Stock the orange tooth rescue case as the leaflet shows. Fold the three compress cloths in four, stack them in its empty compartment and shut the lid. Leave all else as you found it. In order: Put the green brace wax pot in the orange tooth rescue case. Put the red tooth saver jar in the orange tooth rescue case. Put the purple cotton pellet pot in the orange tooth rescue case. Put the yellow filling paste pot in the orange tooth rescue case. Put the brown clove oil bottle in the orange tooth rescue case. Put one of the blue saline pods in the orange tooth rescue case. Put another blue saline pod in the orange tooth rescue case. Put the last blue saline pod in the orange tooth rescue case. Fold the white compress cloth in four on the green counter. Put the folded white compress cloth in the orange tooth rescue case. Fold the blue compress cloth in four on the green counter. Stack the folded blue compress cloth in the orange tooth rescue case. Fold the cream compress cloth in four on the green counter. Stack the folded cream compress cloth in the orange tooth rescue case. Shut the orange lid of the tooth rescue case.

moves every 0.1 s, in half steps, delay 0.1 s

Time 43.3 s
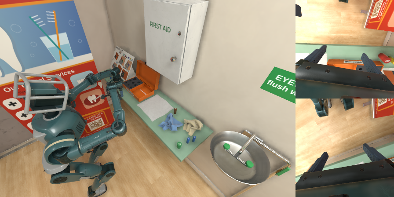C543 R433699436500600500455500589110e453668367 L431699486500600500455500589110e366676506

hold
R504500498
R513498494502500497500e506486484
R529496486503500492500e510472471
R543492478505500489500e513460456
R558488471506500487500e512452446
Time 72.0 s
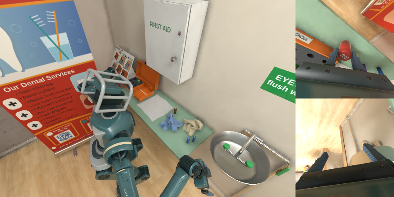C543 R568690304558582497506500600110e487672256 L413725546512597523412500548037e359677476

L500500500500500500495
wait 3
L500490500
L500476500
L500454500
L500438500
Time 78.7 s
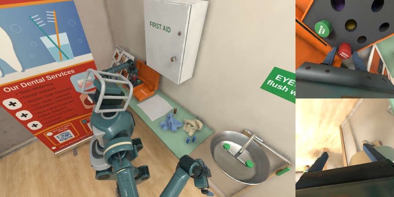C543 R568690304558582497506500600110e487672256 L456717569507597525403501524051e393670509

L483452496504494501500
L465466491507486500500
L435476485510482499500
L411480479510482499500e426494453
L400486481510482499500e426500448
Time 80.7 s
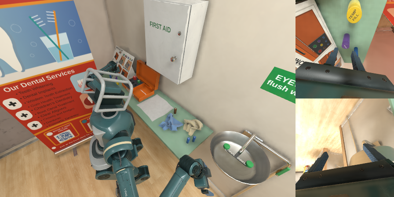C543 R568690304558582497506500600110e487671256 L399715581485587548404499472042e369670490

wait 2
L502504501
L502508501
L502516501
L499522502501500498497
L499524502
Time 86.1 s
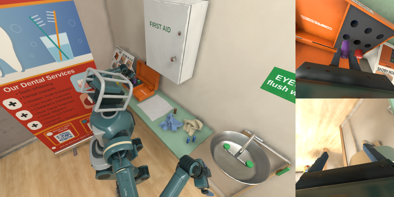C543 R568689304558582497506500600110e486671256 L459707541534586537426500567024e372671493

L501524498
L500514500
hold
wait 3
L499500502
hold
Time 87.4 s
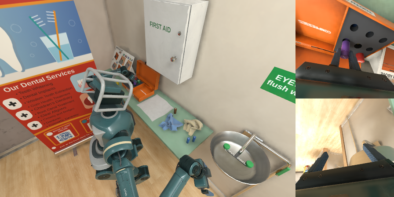C543 R568689304558582497506500600110e486671256 L459712541535586536428500569024e371672493

L500508500
L500508500
L500508500
L500510500
L500512500
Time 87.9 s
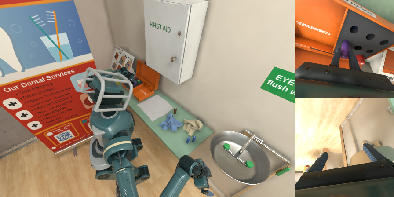C543 R568689304558582497506500600110e486671256 L459714541535586536428500569024e371672492

L500500500500500500500
hold
hold
hold
L498500499499500502500
hold
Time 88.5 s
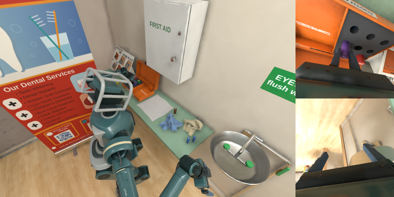C543 R568689304558582497506500600110e486671256 L459714541535586537428500569024e371672492

hold
hold
L500500500
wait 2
L500504500
L500508500
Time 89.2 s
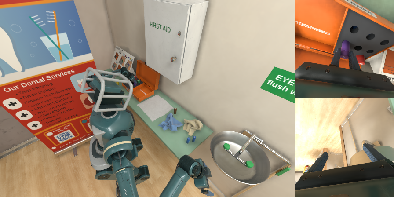C543 R568689304558582497506500600110e486671256 L459714541535586536428500569024e371672493

L500510500
L500508500
L500508500
L498508499
L498510499
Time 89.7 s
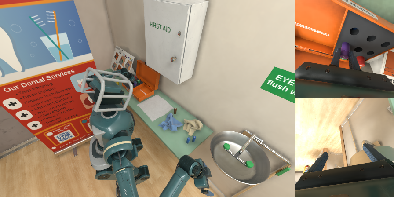C543 R568689304558582497506500600110e486671256 L459716542535586536428500569024e371672492

L500510500
L500510500
L500508500
L500508500
L498508499
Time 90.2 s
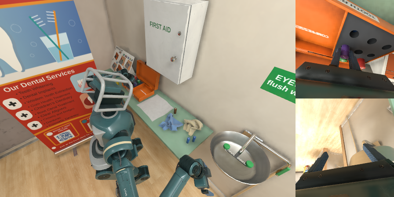C543 R568689304558582497506500600110e486671256 L459718541535586536428500569024e371671493

L498506499
hold
hold
L500500500500500500500
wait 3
L500500500500500500514
hold
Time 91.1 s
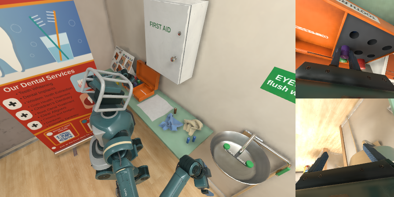C543 R568690304558582497506500600110e486671256 L459719541535586537428500569025e371671492

hold
hold
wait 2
L500492500
L500480500499500502500
L500462500
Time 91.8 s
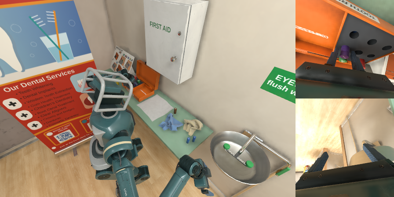C543 R568689304558582497506500600110e486671256 L459718541535586537428500569038e371671492

L499448502
L488454504497490501500
L474470507493480503500
L453482517492476504500
L434486523493474507500e484502484
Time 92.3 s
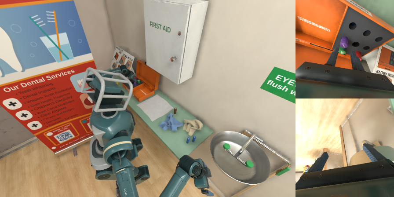C543 R568689304558582497506500600110e486671256 L457708542531588537423501564038e371670493

Re500500500 L419490528493472507500e480500477
L415494530494472506500e477496473
L416498528492472504500
L422498527492474504503
L423508525492472504500
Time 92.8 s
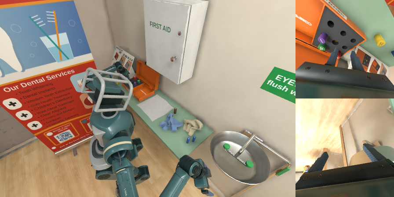C543 R568689304558582497506500600110e486671256 L434706550517592536409501541038e366669486

L426516525493472503504
L426524525493472503500
L428528524493474503500e490504486
L432530522493476503500e494504491
L441530520493478503500e496506495
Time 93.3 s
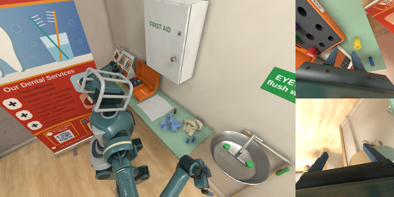C543 R568689304558582497506500600110e486671256 L415711556506594533401500517043e363669482

L457524514494484501500e496504495
L474514509497490501503
L488506504
hold
hold
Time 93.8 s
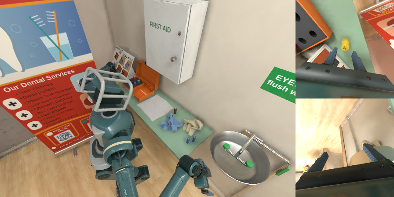C543 R568690304558582497506500600110e486671256 L407715559502595530400500507046e363669481

hold
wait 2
L502504501
L502508501500500500497
L501516503
L501522503
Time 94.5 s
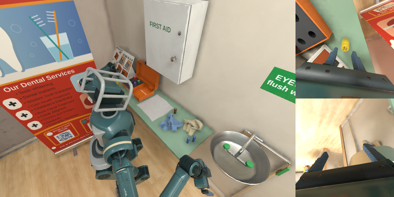C543 R568689304558582497506500600110e486671256 L407717559502595530400500507043e363669481

L501526503
L501526503
L502526504
L502524504
L501520503
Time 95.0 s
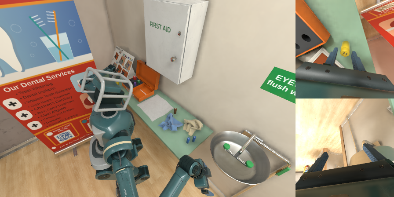C543 R568689304558582497506500600110e486671256 L407723560502595530400500507043e363670482

L499512502
hold
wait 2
L500500500500500500495
hold
hold
